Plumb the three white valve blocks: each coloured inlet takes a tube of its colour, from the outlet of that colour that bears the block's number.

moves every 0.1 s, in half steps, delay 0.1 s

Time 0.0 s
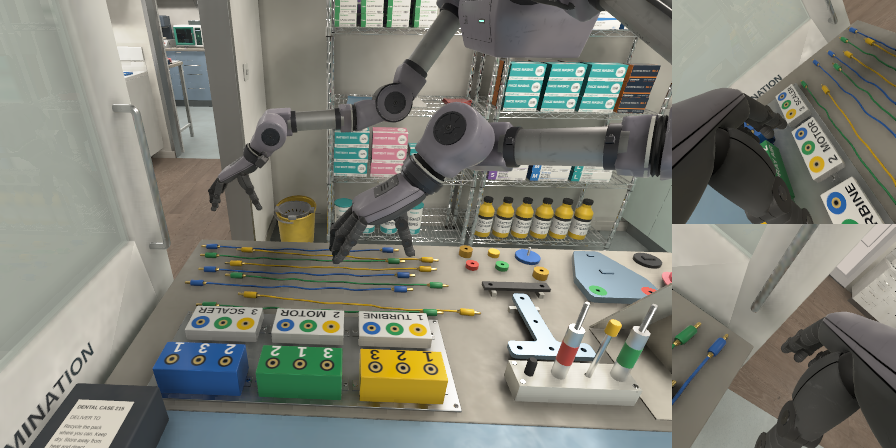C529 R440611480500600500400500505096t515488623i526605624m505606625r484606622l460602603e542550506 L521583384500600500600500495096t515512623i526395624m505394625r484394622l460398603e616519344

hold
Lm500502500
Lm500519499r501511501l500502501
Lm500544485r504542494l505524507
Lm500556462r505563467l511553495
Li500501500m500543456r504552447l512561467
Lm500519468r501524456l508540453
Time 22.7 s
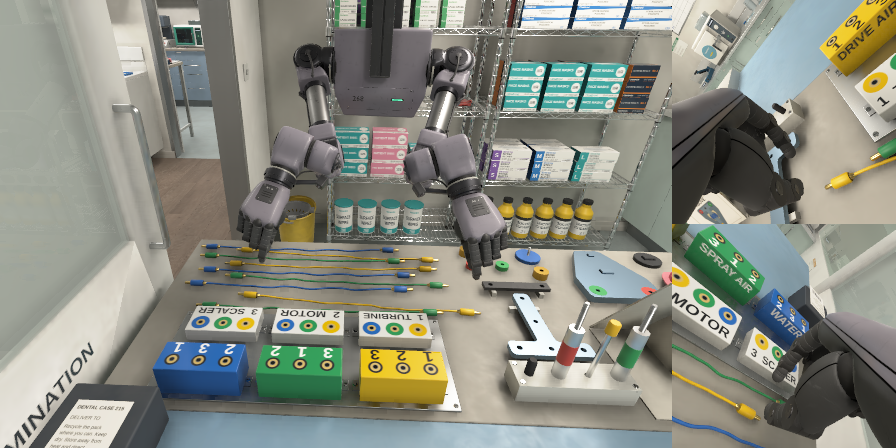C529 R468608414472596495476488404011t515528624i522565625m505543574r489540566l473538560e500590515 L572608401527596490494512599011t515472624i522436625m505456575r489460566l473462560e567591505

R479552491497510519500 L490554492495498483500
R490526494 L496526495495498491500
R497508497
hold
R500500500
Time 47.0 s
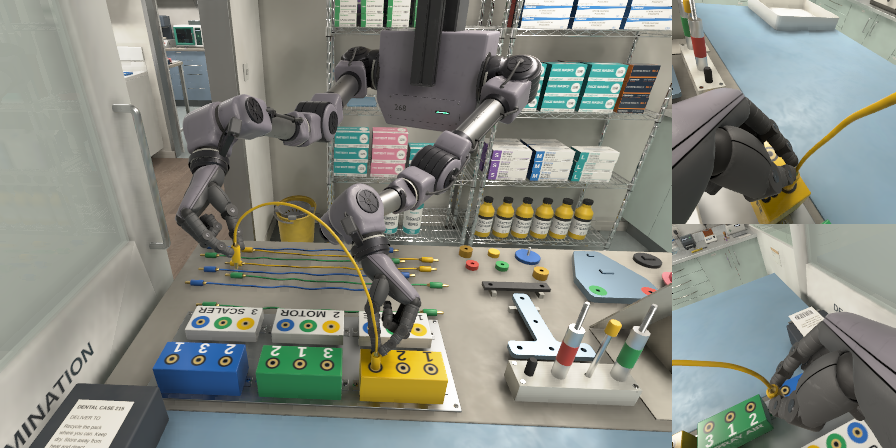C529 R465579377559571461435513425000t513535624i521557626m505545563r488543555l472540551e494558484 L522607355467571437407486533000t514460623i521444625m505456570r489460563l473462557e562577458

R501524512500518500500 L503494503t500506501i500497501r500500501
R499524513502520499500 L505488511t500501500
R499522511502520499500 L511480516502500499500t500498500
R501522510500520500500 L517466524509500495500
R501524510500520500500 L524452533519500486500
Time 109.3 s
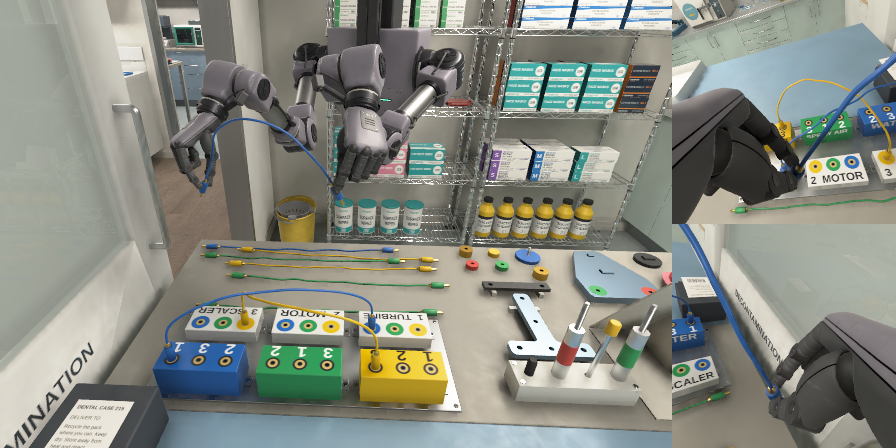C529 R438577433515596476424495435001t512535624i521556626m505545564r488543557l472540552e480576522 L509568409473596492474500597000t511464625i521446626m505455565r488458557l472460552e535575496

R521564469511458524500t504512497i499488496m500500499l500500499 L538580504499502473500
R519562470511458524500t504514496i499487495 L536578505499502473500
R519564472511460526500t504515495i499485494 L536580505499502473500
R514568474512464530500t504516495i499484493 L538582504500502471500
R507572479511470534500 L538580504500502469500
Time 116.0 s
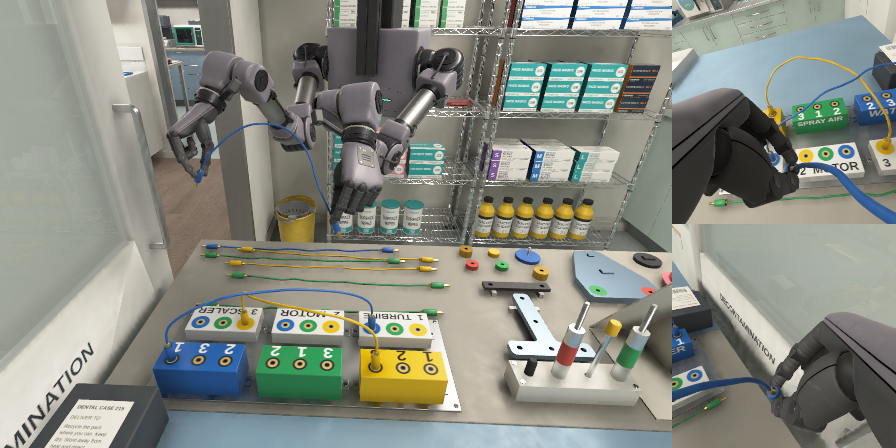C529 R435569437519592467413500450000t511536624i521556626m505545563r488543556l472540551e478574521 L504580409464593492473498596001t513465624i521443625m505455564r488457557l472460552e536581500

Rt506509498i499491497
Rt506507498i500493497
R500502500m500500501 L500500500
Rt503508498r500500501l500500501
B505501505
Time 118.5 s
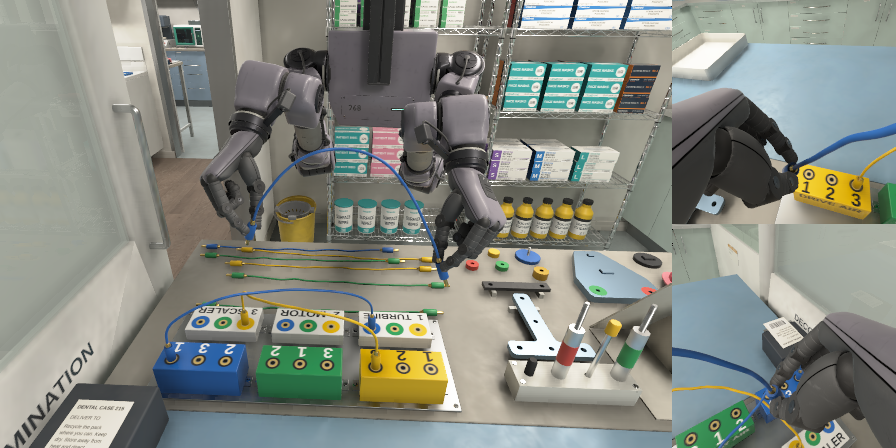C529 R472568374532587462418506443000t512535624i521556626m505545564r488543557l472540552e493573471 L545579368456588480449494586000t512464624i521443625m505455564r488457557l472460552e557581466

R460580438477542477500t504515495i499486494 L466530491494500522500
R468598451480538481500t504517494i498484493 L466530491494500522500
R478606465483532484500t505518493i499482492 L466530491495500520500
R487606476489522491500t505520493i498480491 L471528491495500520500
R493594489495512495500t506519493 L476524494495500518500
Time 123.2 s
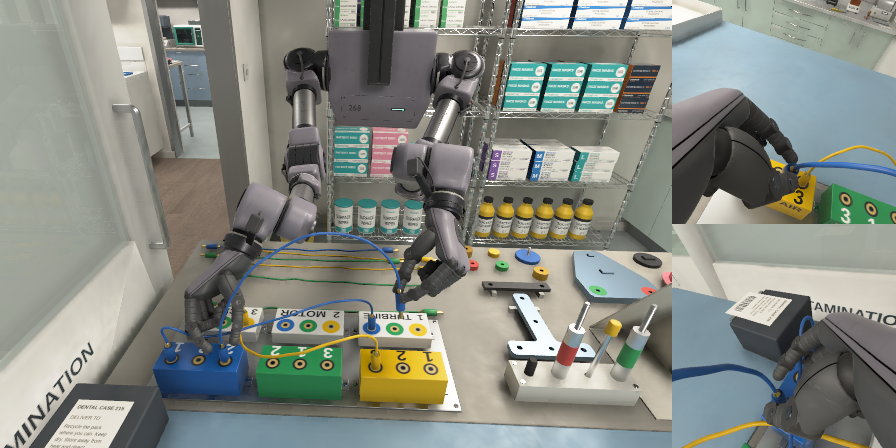C529 R462607357527571435404515476012t516528624i522567625m505543574r489540566l473538559e488580474 L531590364434571473451487586000t512464624i521443625m505455563r488457556l472460551e556588472

Ri500499500
hold
Ri500498500
hold
Rt500502500i500498500
R498502501t500504500i500495500
R496502501i500495500
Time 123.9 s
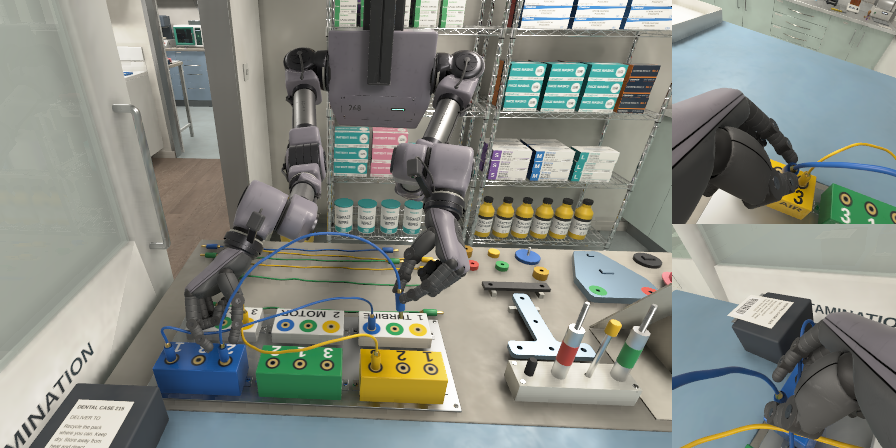C529 R462606356527571435404514476010t515529624i522564626m505543574r489540566l473538559e488580474 L531590364434571473451487586000t512464624i521443625m505455563r488457556l472460551e556588472

R498502501t500504500i500495500
R500502500t500503500i500495500
R500504500t500503500i500495500
R501508502t500503500i500495500
R501512502t500504500i500495500
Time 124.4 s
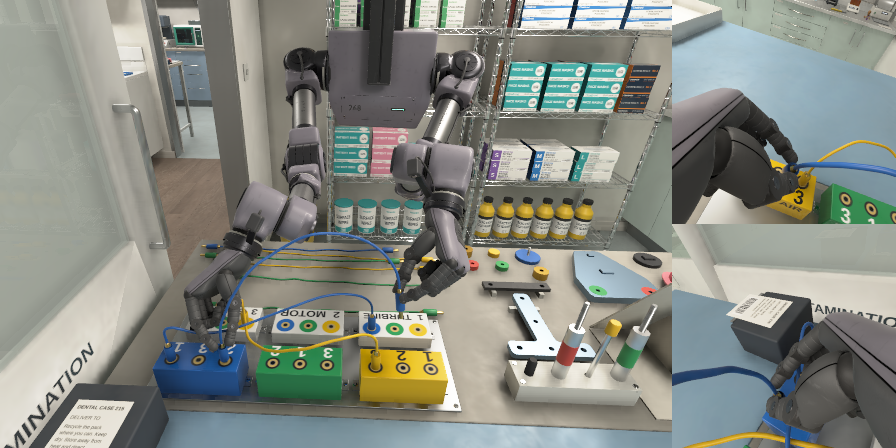C529 R462607356527571435404514476000t515535624i521556626m505543574r489540566l473538559e488580474 L531590364434571473451487586000t512464624i521443625m505455563r488457556l472460551e556588472

R501514504t499499500i499495500
R500518506t500506498i499492497
R500522508t500509497i499491496m500500498r500500499l500500499
R502528508t500510498m500500497r500500498l500500498
R503532510r500500497
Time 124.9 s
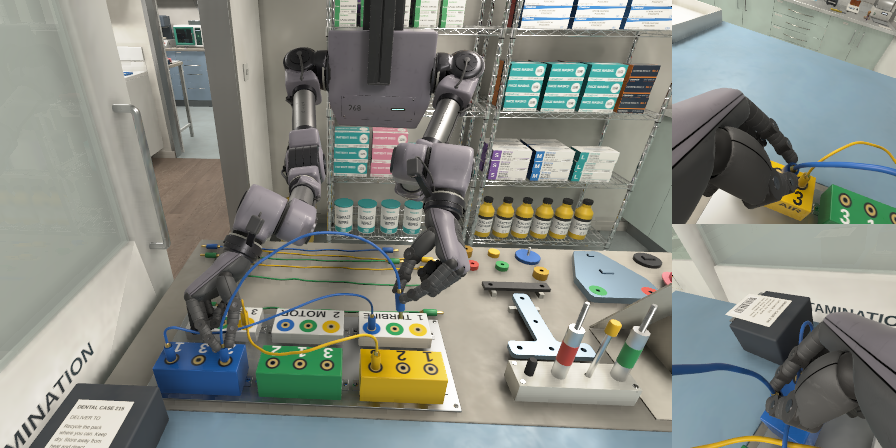C529 R462608357527570434404514476000t516535624i521552625m505543573r489540566l473538559e488582475 L531589364434570473451487586000t512464624i521443625m505455563r488457556l472460551e556588472

R503536512m500500498 Lt503492498i499510496
R504540514
R504546514t499512496i499490496m500500499l500500499
R504546514t498513496i499488496m500500499r500501499
Rt498515495i499487495l500501499
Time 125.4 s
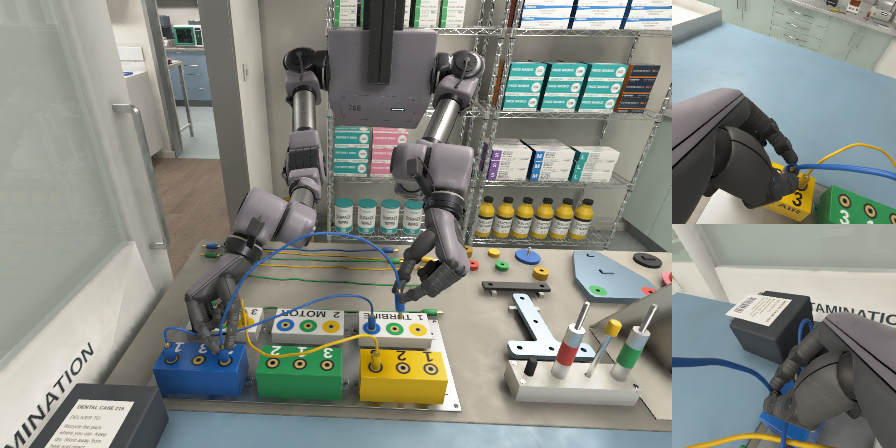C529 R462610357527569433404514475000t518534625i521553626m505543571r489540563l473538557e488583476 L531589363434570473451487586001t512465624i521444625m505455563r488457556l472460551e556588472

hold
Rt499517495i499485494m500500498r500500499l500501499
Rt499518494i499485493l500500499
R505534511t499520494i499484493r500500498
R505524509t499521493i499483492m500500498l500500498
R504514507t499522492i498482491m500501498r500501498
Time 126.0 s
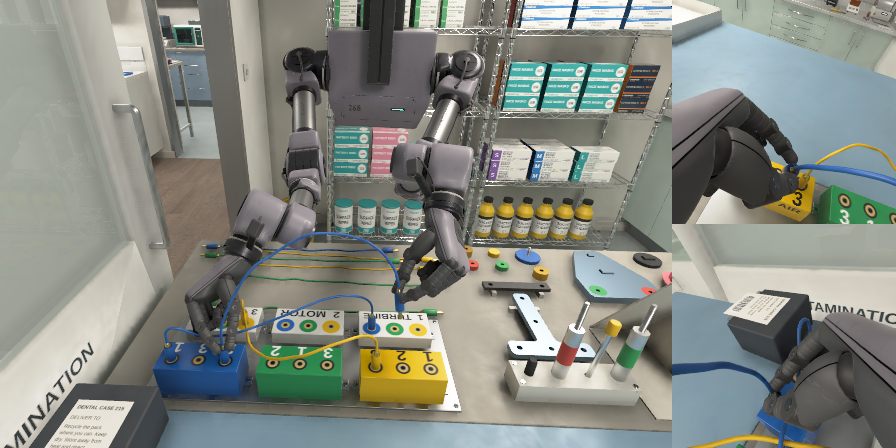C529 R461610357527569433404514475000t518534625i521552626m505543568r489541561l473538555e488584476 L531589363434570473451487586001t512465624i521444625m505455563r488457556l472460551e556588472

R503506503t499522492i498480491m500501498r500501498l500501498
R502498501t499517495i499485494m500501498r500501498
R502490499t500514496i499488495m500500499
R499484498t500515495i499486494
R499486498t501516494i499484493
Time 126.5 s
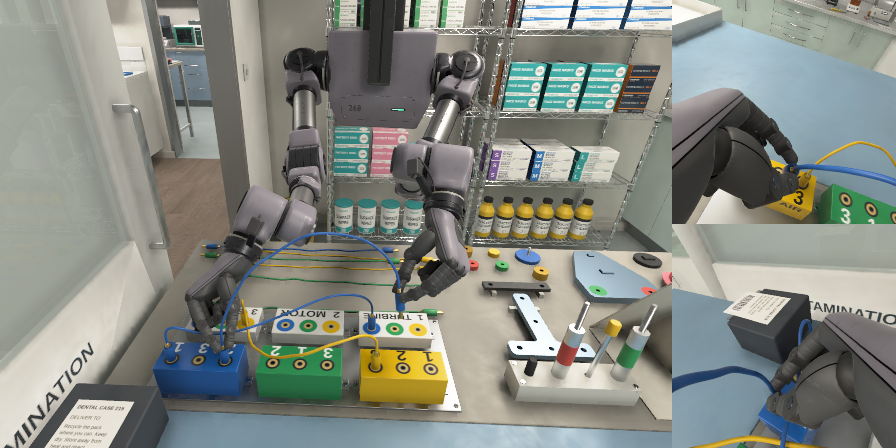C529 R462609357527571434404514476000t516537625i521552626m505545566r488542558l472539553e488581475 L531590364434571473451487586001t512465624i521444625m505455563r488457556l472460551e556588472

Rt502517494i499483493m500500499l500500499
Rt503517494i498482492r500500499
Rt504518494m500500498
Rt504512496i499488495
Rt504510497i499491496m500501500 L499498498
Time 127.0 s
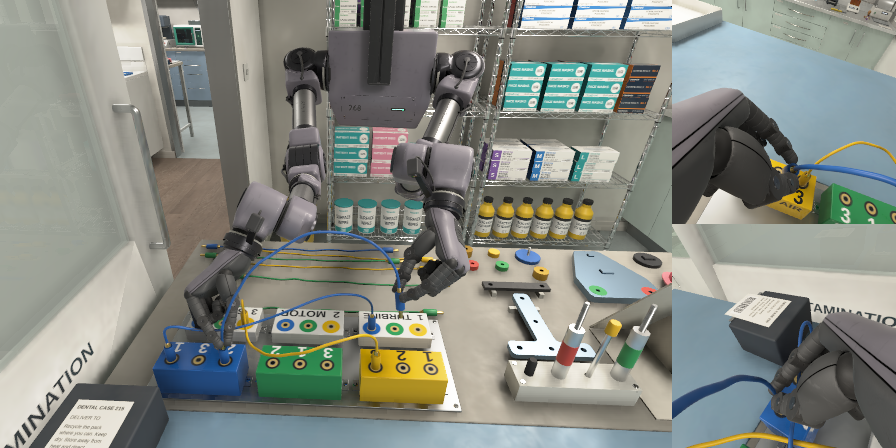C529 R462607357527571435404514476000t512539624i521549625m505544564r488542557l472539552e488581474 L531589364434571473451487586001t512465624i521444625m505455563r488457556l472460551e556588472

R498500499t503503499i500499499m500500504r500499503l500499502 L501494496500496500500
R498502499t503494500i501509500m500498507r500499505l500498505 L502486491500492500500
Rt503490500i501514500m500498508r500499505l500498507 L503480487500488500500
R500500500t503490500i501514500m500500507r500499506 L504476484500484500500
R499498504i501511500 L504474484500482500500
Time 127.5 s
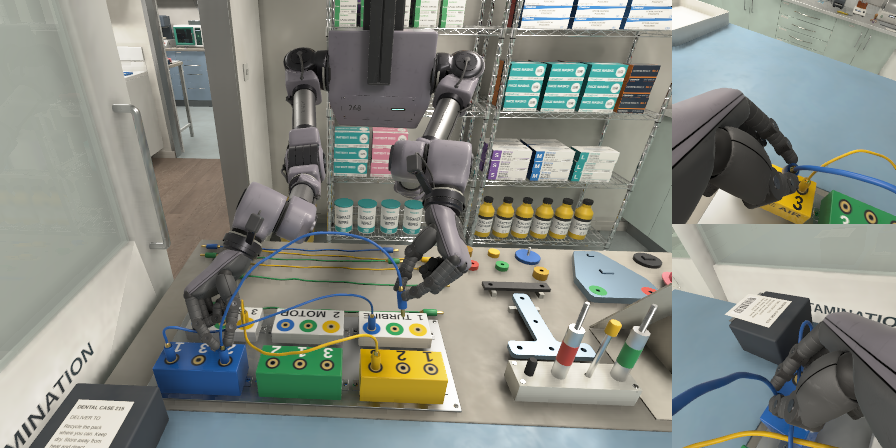C529 R462607357527571434404514476000t514534624i521556625m505543570r489541561l473537557e487581474 L532587363436571470447487584001t512465624i521444625m505455563r488457556l472460551e556587471

R498494507t500497500i501507500r500499503 L504474484500482500500
R495488512 L504474484500484500500
R491476519504500501500 L504472484498484501500
R485462529514500506500 L504472484498484501500
R479444539526500512500i500500501 L502474485500482500500
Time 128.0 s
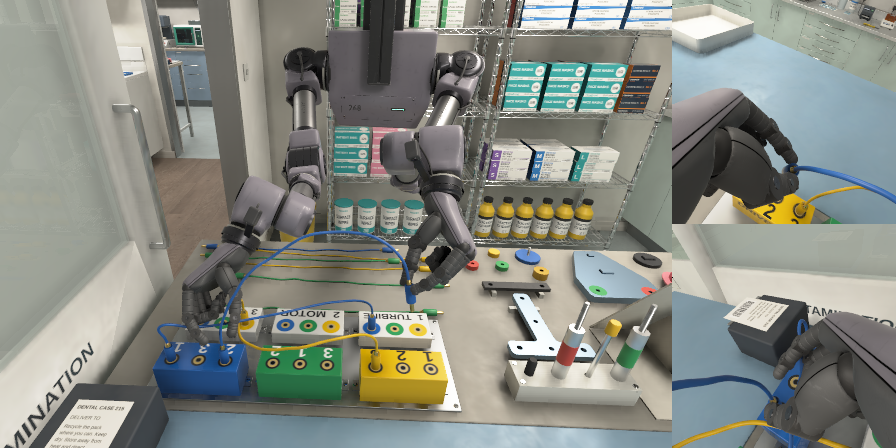C529 R461604359527571435404514476013t515528624i522568625m505544574r489540566l473537559e488582475 L533580358441570461435487575001t512465624i521444625m505455563r488457556l472460551e554582468

R477424544536500519500i500499500 L502474483500482500500
R486408539543498521500i500497500 L504472482500484500500
R508398523539492521500i500497500 L504472484500484500500
R535402501529486515500i500497500 L506474484500482500500
R563416474513480509500 L504474484500482500500
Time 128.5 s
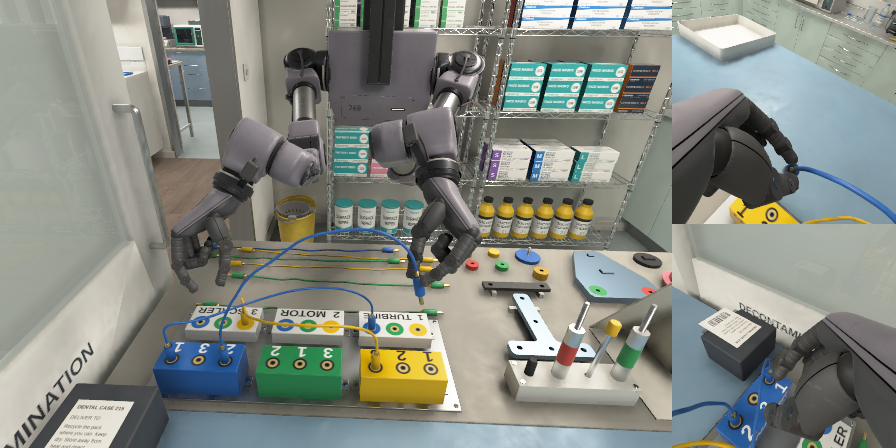C529 R457586369516590458403506477012t515528624i522566625m505544574r489540566l473537559e488572470 L534573354447570452425487565001t512465624i521444625m505455563r488457556l472460551e552575465

R581432455501478502500 L504476484500484500500
R585442448493476498500 L504474484500484500500t503490498i499509497
R574450453493480496500 L503478487500486500500
R555462464495484497500 L502482491500490500500
R534476478496490499500 L500492494500494500500
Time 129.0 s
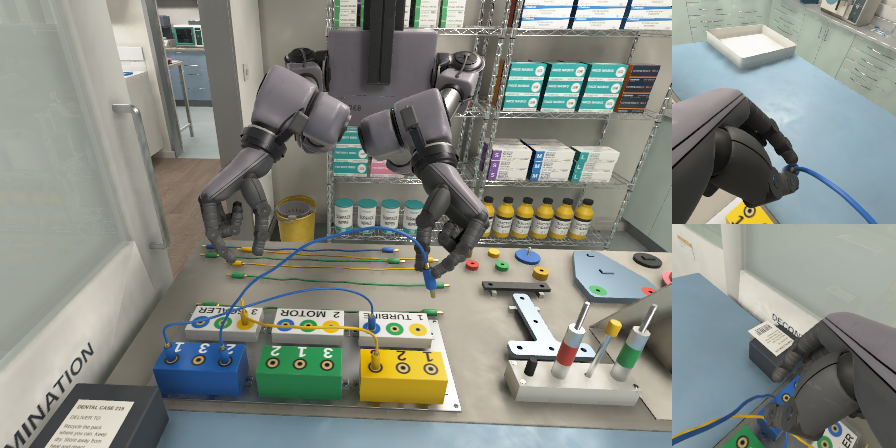C529 R475568360520591464408504460012t515528624i522564625m505544574r489540566l473537559e495552464 L536567349455570445416487553000t512465625i521444625m505455563r488457556l472460551e551567461

R514492492 L501496498
hold
R500500500
hold
B499500497
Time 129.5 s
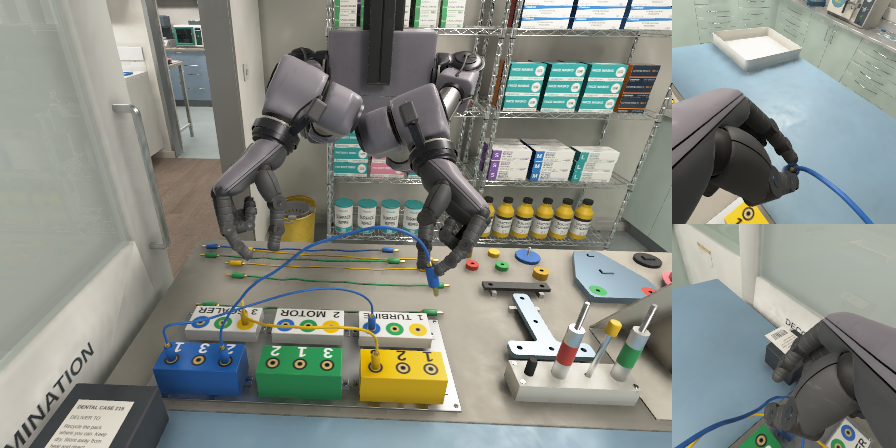C529 R480565357522590463410504456012t515528624i522564625m505544574r489540566l473537559e496548464 L536566349456570444415487551000t512465625i521443626m505455563r488457556l472460551e551565461

B496499488
B492498473
B487497456
B483497442
B480497432
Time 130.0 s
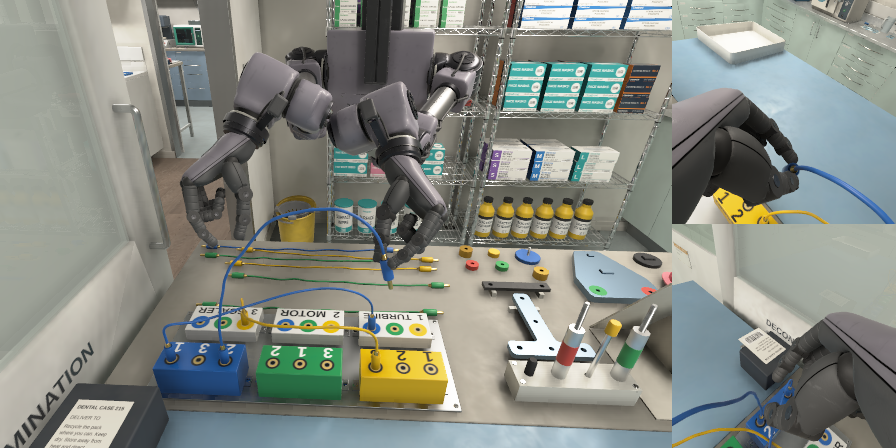C529 R463565367519590461407504464012t515528624i522564625m505544574r489540566l473537559e490548469 L518566353451570448420487558000t512465625i521443626m505455563r488457556l472460551e545565463

B479497427
B479496425
B480496429
B481497435
B484497446
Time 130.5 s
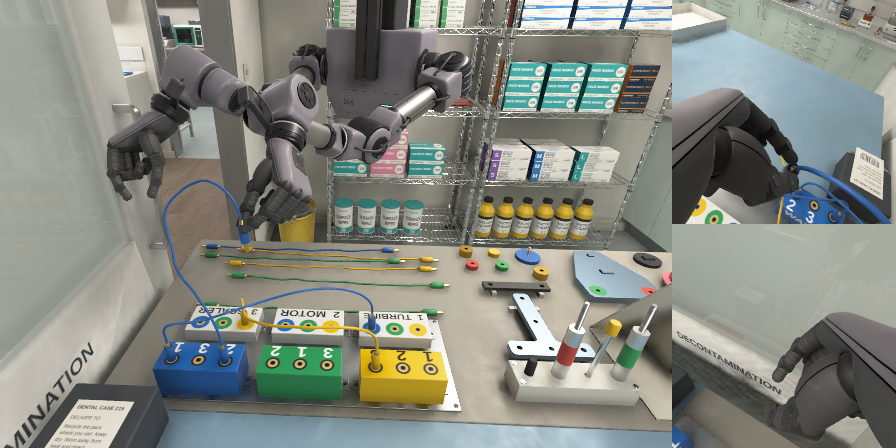C529 R419565403508590458401504489012t515528624i522564625m505544574r489540566l473537559e472548495 L469566376440570462437487577000t512465625i521443626m505455563r488457556l472460551e523565475

B488498458
B493499474
B497500490
hold
hold
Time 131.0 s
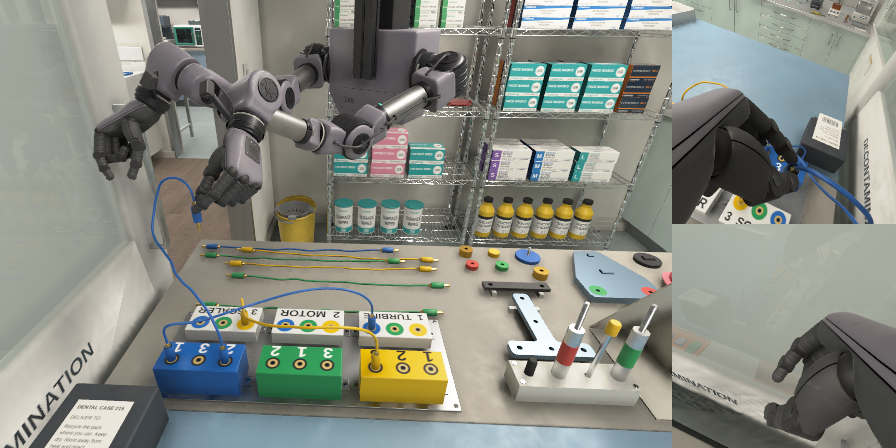C529 R405565421504590457400504499012t515528624i522564625m505544574r489540566l473537559e465548510 L452566389436570469446487583000t512465625i521443626m505455563r488457556l472460551e514565483

hold
hold
R510510499495494497500 L524510498500488500500
R523524500493486496500 L550522495502474501500
R540542502488476493500 L583540494502458501500
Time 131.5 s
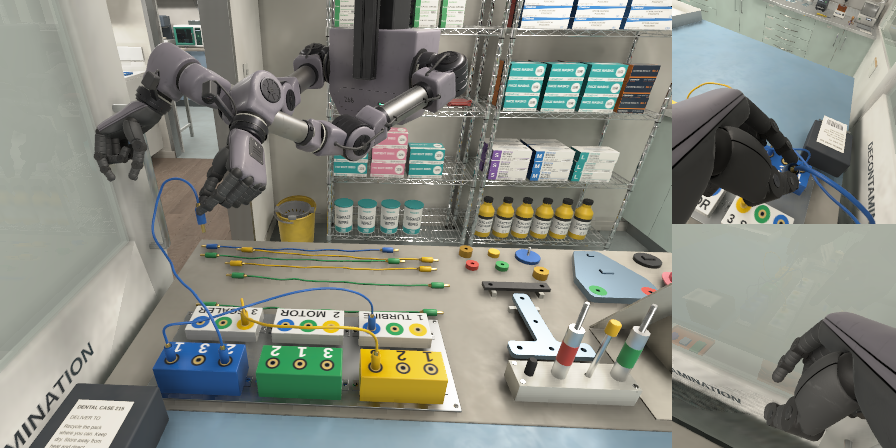C529 R406566420506589455400505497012t515528624i522564625m505544574r489540566l473537559e466549510 L455567388438570465441487580000t512465625i521443626m505455563r488457556l472460551e515566483

R548548501483472490500 L599552492502448501500t503489496i499510496
R552554500480468489500 L599576492502444501500t503487496i499512495
R552554500480468489500 L583594492502448501500t504485495i499514494
R551554498480468489500 L562612493502456501500t504484494i499516493
R551554498482468488500 L548622495502462501500t504486495i499513494
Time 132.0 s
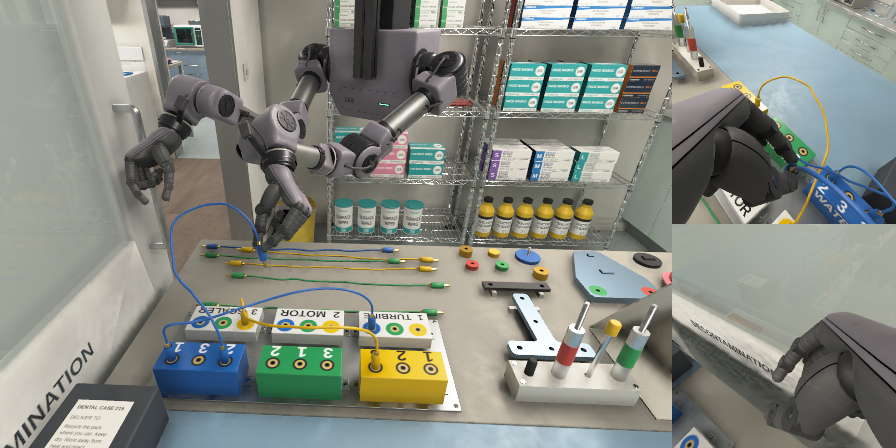C529 R419579420526581447405511470012t515528624i522564625m505544574r489540566l473537559e472570514 L478585386456570444414484548000t512464624i521444625m505455563r488457556l472460551e520578485

R549550499482470488500 L531620498502474499500t504491497i499508497
R541540499485474490500 L516600498500486500500t504490497i499509496
R529530498490480492500 L506574498500494500500t504491498i499508497
R516518498493488496500 L502546501
R506510498 L498520501
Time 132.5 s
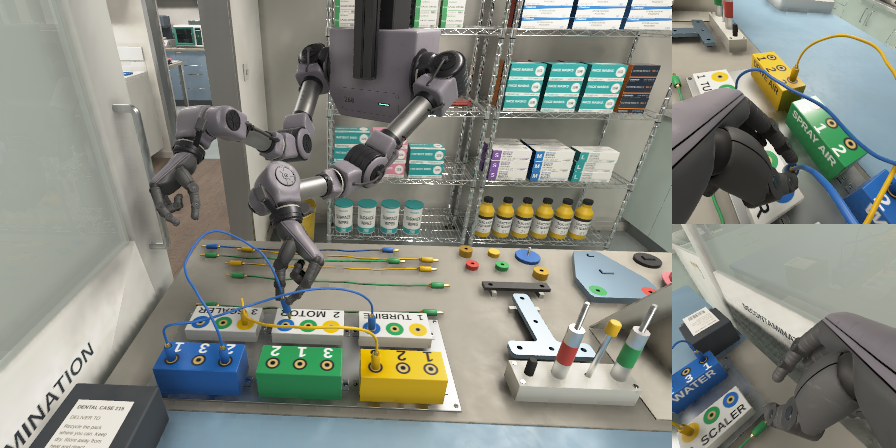C529 R431589420544571445415513448012t515528624i522564625m505544574r489540566l473537559e475583520 L484610385466570438407484533000t512465624i521444625m505455563r488457556l472460551e524586487

hold
hold
hold
hold
L501498498505500503500
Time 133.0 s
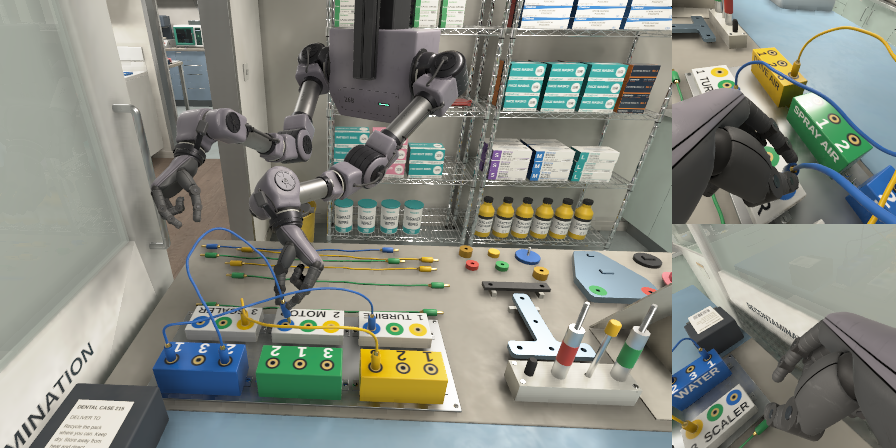C529 R431590420545570445416513447012t515528624i522564625m505544574r489540566l473537559e475584521 L484611385466571438407484533000t512464624i521443625m505455563r488457556l472460551e525586487

L501498498512500505500
L501496496517502508500
L501496496521502509500
L501498496519502507500
L501498498512500505500t503489497i499510497
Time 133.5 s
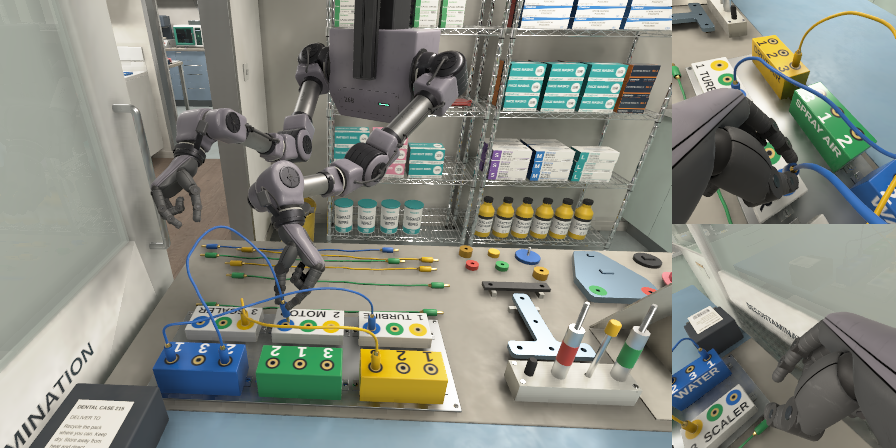C529 R431590420545570445416513447012t515528624i522564625m505544574r489540566l473537559e475584521 L484611385461575447409474531000t512464624i521443625m505455563r488457556l472460551e525584484

L500500500507500502500t503490497i499509497
hold
hold
hold
hold
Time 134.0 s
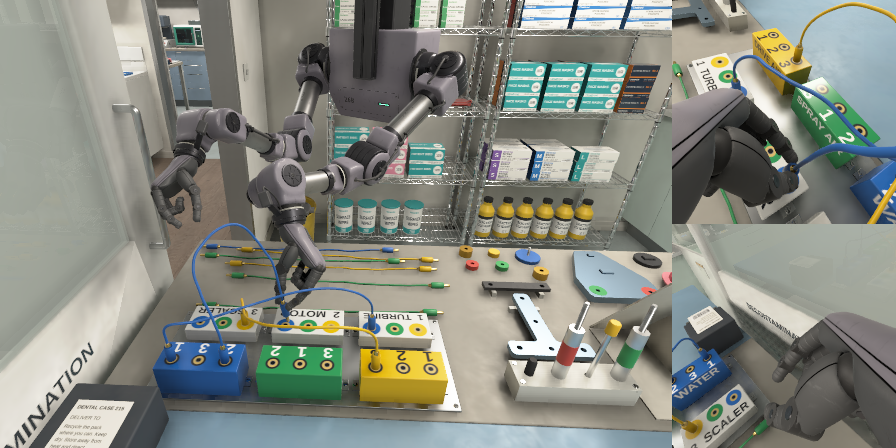C529 R431590420545570445416513447012t515528624i522564625m505544574r489540566l473537559e475584521 L484611385459577451409471530000t512464624i521443626m505455563r488457556l472460551e525582482

hold
hold
L501504498
L503510495
L503516495
L501516498
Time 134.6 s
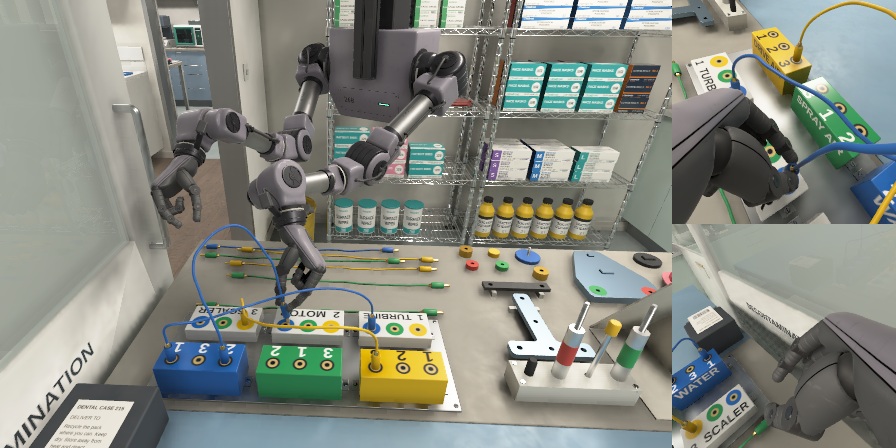C529 R431590420545570445416513447012t515528624i522564625m505544574r489540566l473537559e475584521 L484612384459577451409471530000t512464624i521443626m505455563r488457556l472460551e525582482

L500512500
L500508500
Lt504490497i499510496
R501500502 Lt504487496i499512495
Lt504485495i499513495
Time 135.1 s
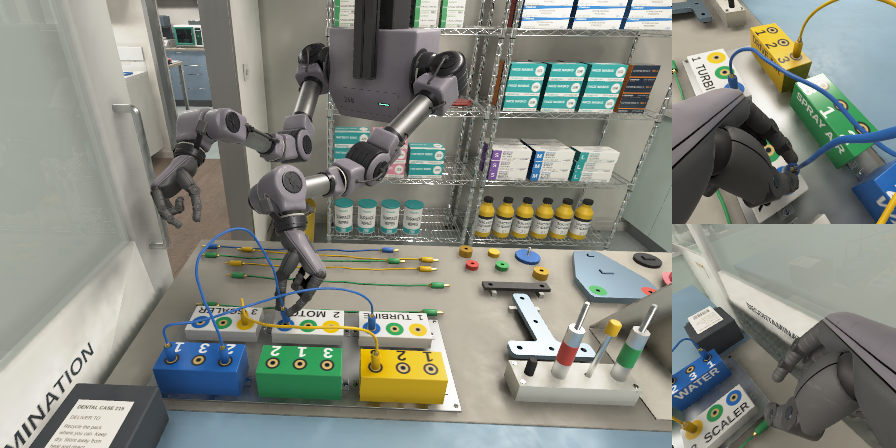C529 R431589420545570445416513447012t515528624i522564625m505544574r489540566l473537559e475584521 L484614384459577450409471530000t513465624i521444625m505455563r488457556l472460551e525582482

Lt504482494i499515494
Lt504480493i498517493
L501502502t504479492i498518491
L500496500t505479492
L500488500i499518492
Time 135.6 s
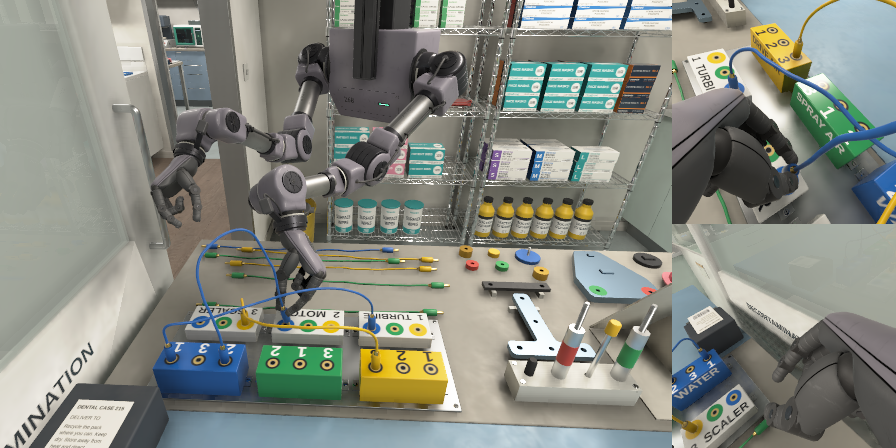C529 R431589420545570445416513447012t515528624i522564625m505544574r489540566l473537559e475584521 L484614384459577450409471530000t512464624i521445625m505455563r488457556l472460551e525582482

L499480498t506484494i499514494
L498484501t506490497i499508497
L500492500t506492498
hold
hold
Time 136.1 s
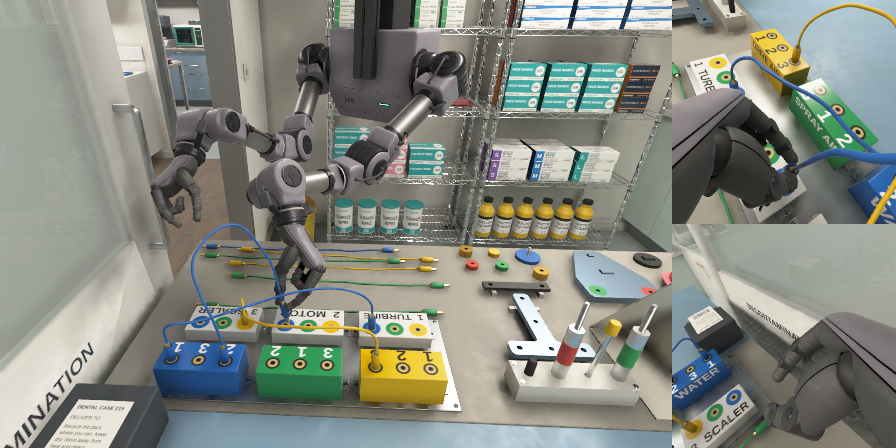C529 R431589420545570445416513447012t515528624i522564625m505544574r489540566l473537559e475584521 L484611384459577451409471530000t512464624i521443625m505455563r488457556l472460551e525581481

Lt503490497
hold
hold
hold
hold
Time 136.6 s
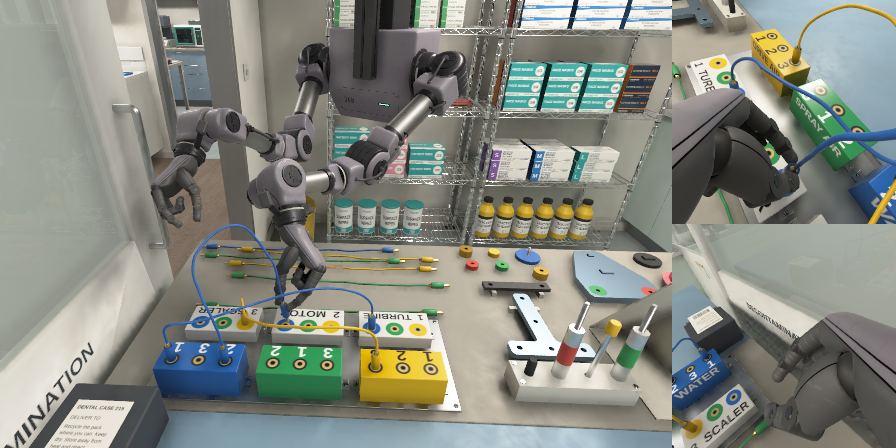C529 R431589420545570445416513447012t515528624i522564625m505544574r489540566l473537559e475584521 L484611384459577451409471530000t513465624i521443625m505455563r488457556l472460551e525581481

hold
L498506499
L497512497
L499514496
L499514498
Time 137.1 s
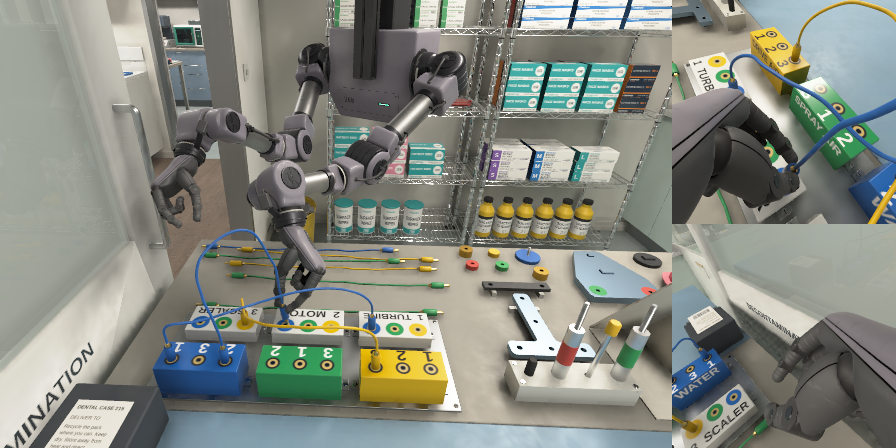C529 R431589420545570445416513447012t515528624i522564625m505544574r489540566l473537559e475584521 L484612383459577451409471530000t513465624i521443625m505455563r488457556l472460551e525581481

L500512500
L500510500
Lt502489497
Lt502487496i499511496
Lt502485495i499513495
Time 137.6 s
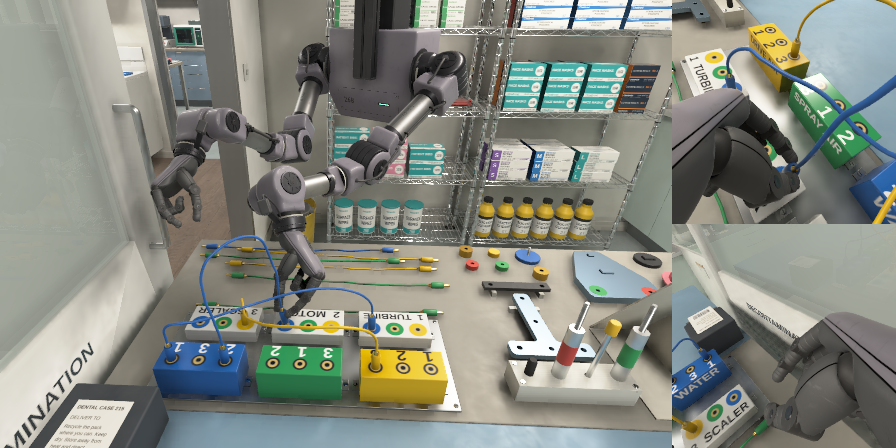C529 R431589420545570445416513447012t515528624i522564625m505544574r489540566l473537559e475584521 L483614383459577450409471530001t513465624i521443625m505455563r488457556l472460551e525581481

Lt503483494i499515494
Lt503480493i498517493
L501502502t504479492i499518492
L500496500
L500488500
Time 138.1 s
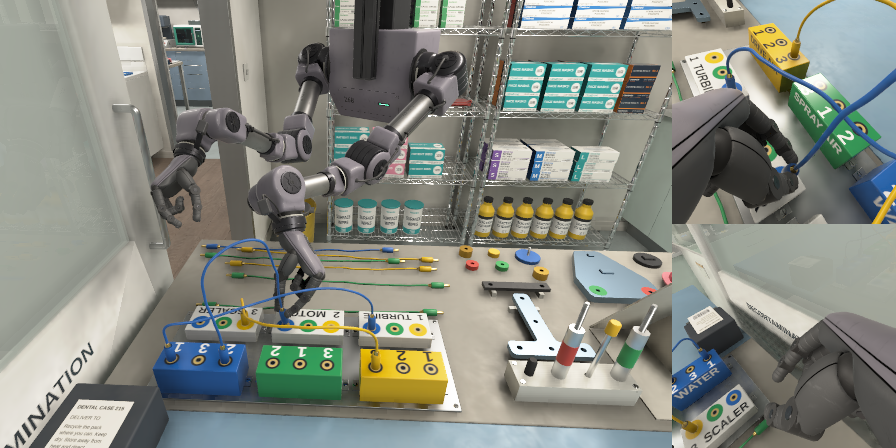C529 R431589420545570445416513447012t515528624i522564625m505544574r489540566l473537559e475584521 L483614383459577450409471530000t511464624i521444625m505455563r488457556l472460551e525581481

L499480498t506482494i499516493
L498484501t506489497i499511496
L498492501t506492498i499508497
hold
hold
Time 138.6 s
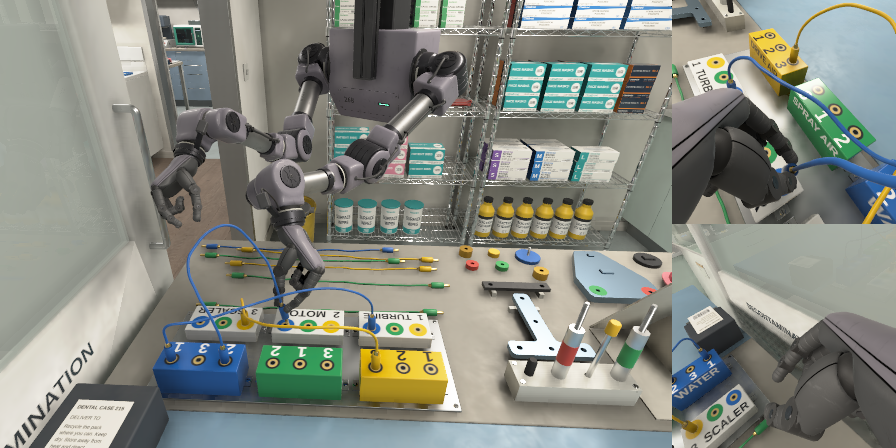C529 R431589420545570445416513447012t515528624i522564625m505544574r489540566l473537559e475584521 L483611383459577451409471530000t511464624i521444626m505455563r488457556l472460551e525580481

hold
hold
L501500502497500503500
L502500506493498506500
L503504510490498509500
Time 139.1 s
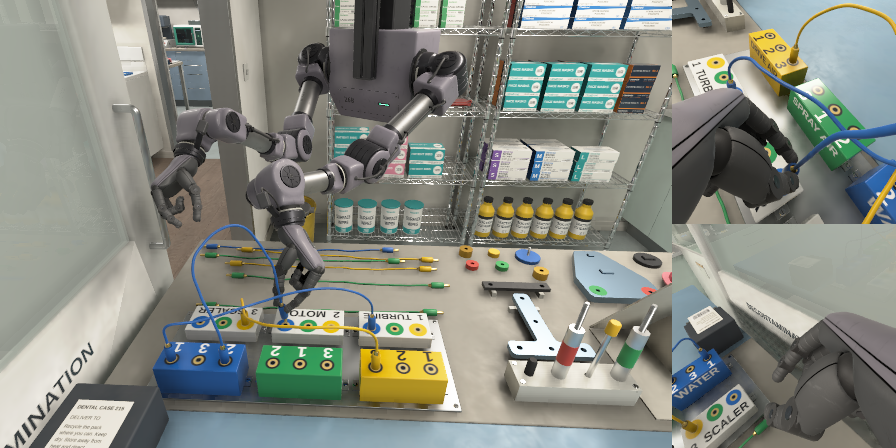C529 R431589420545570445416513447012t515528624i522564625m505544574r489540566l473537559e475584521 L483611383459576450409471530000t513464624i521443626m505455563r488457556l472460551e525581481

L501502510488498509500
L502502508490498509500
L502500506493498506500
L501500502
hold
